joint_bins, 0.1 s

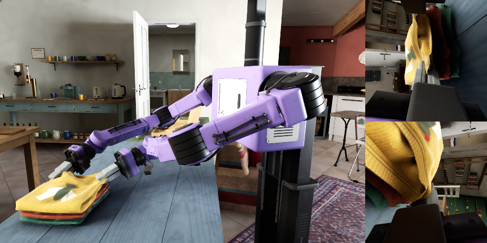R joints 52 35 116 70 -64 -24 -139, 705 -106 862, 63 68 -37, 22 30 93, 8. L joints 67 -5 77 76 -39 125 160, 558 -60 861, 88 33 -35, -31 -18 -93, 7. Torso joints 733. Base. Camera 508 736 1197, -27 -94 -19, -96 28 0

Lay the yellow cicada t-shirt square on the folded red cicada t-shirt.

128 128 128 128 128 128 128 17 128 128 128 128 128 128 128 15 128 128 128 128
